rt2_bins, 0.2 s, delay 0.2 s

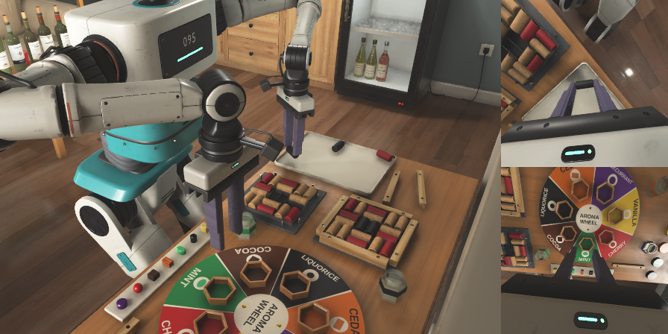R 400 -300 167, 0 0 -100, -17 -99 0, 40. L 324 210 53, 0 0 -100, -76 64 0, 44. Base. Camera 688 -774 668, -38 75 -55, 89 45 -1

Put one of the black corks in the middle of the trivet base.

0 128 128 128 128 128 128 176 132 98 132 128 128 90 181 128 128 128
